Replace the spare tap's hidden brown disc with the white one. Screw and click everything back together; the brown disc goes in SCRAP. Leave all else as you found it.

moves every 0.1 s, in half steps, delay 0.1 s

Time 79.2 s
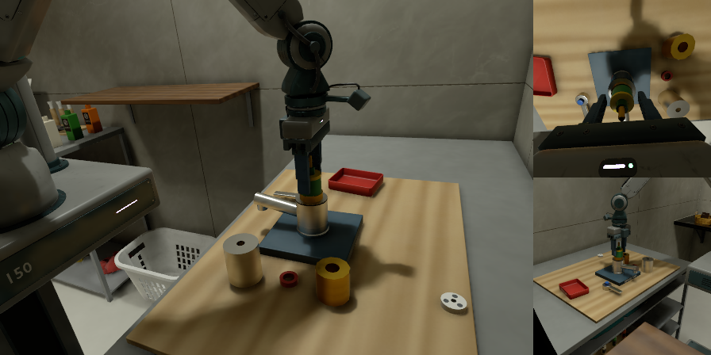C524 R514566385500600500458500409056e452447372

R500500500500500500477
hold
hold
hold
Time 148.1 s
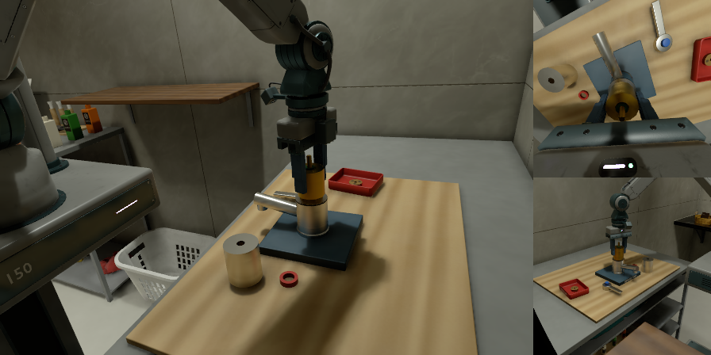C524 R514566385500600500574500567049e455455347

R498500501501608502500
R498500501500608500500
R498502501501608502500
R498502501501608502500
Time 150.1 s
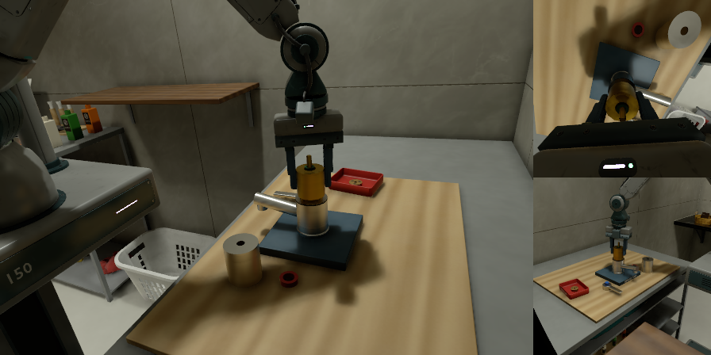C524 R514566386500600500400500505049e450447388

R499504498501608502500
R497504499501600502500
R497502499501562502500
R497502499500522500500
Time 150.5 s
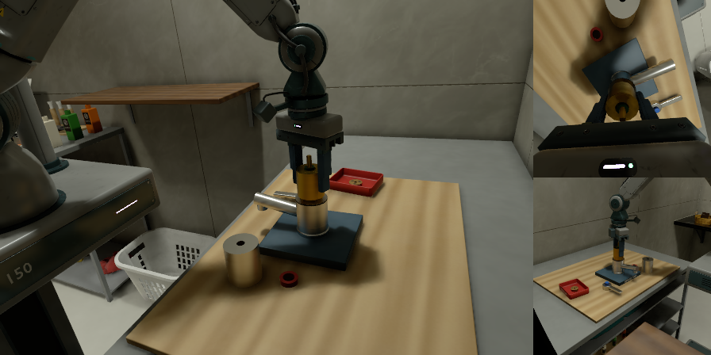C524 R514566385500600500437500578049e449449396

hold
hold
R500498500500500500500
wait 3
R500500500500500500512
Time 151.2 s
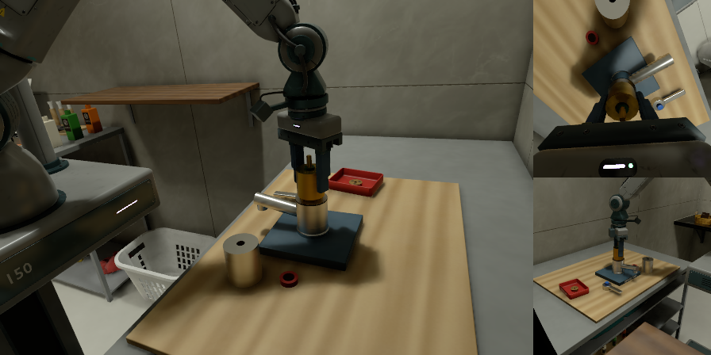C524 R514566385500600500441500581049e449449397

hold
hold
hold
R499500498500496500500
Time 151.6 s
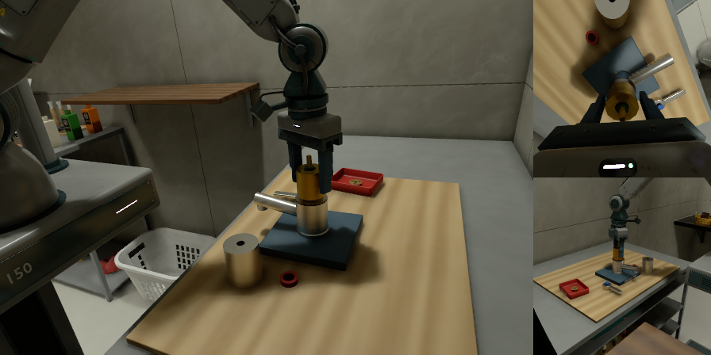C524 R514566386500600500441500581061e449449397

R497500499500462500500
R497502499500420500500
R499502498500398500500
R500500500500394500500
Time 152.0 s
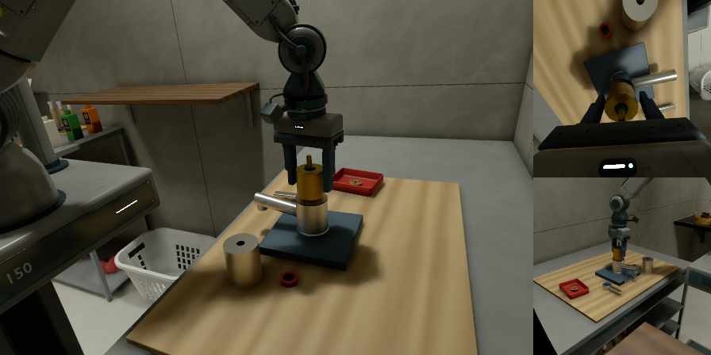C524 R514566385500600500415500552061e449449394

R500498500500394500500
R500498500500394500500
R500500500502394499500
R500500500502392499500
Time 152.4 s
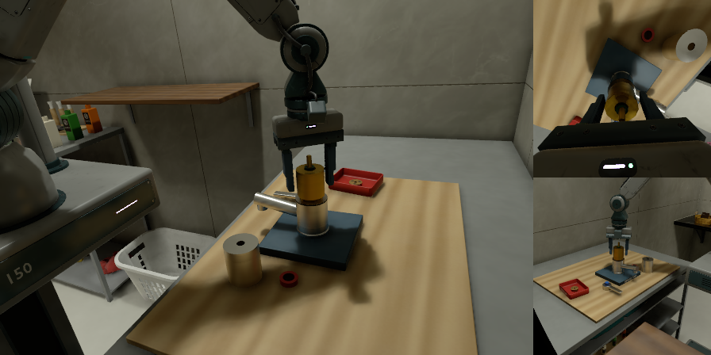C524 R514566386500600500403500475061e450447386

R499500498500392500500
R500500500500394500500
R500500500500394500500
R500498500500394500500
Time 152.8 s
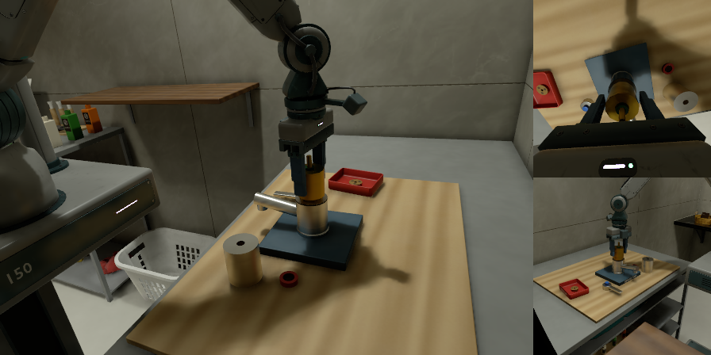C524 R514566386500600500451500413061e451447378

R500498500500394500500
R500500500500394500500
R499500498500394500500
R499500498500394500500
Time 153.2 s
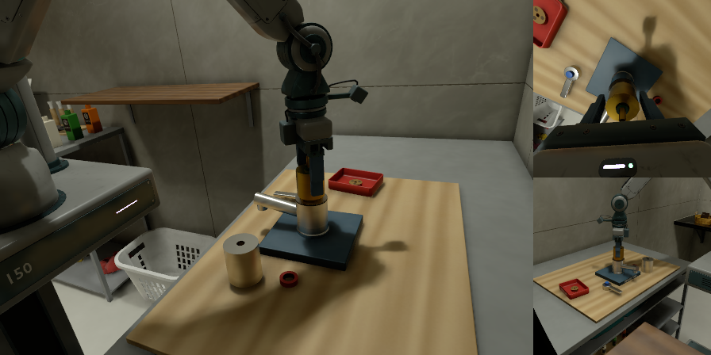C524 R514566385500600500529500404061e452447370

R500500500500392500500
R500500500502392499500
R500500500502394499500
R499500498500394500500
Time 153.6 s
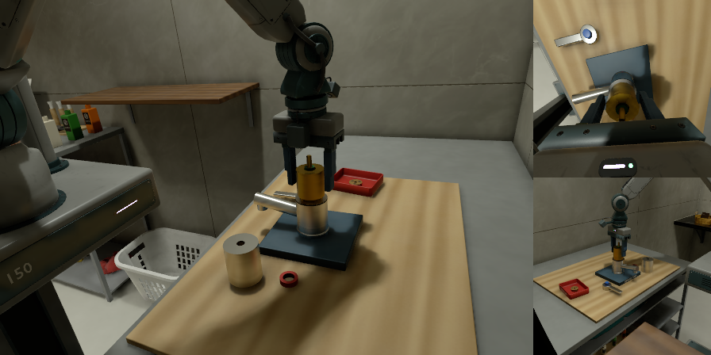C524 R514566385500600500589500455061e453449362

R500500500500394500500
R500500500502394499500
R500500500501394497500
R500500500499394498500
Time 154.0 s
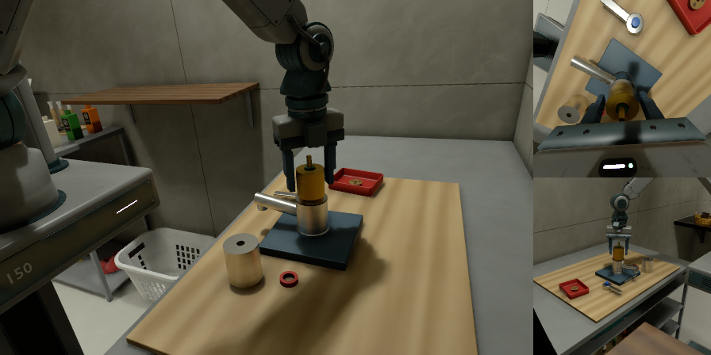C524 R514566385500600500597500523061e454452354

R500498500500392500500
R499500498500396500500
R499500498502430499500
R500500500500472500500
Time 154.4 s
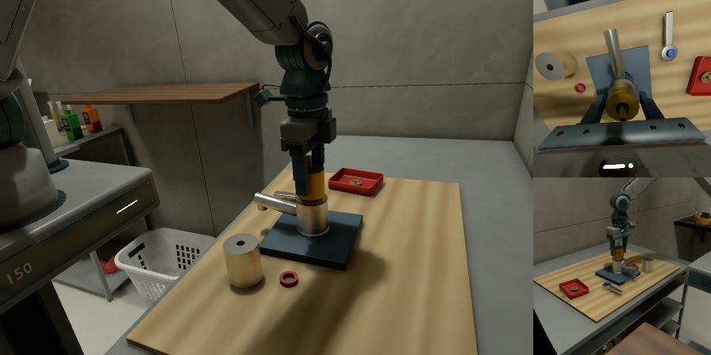C524 R514566385500600500545500589061e455456346

hold
hold
R500500500500500500460
R500500500500500500460
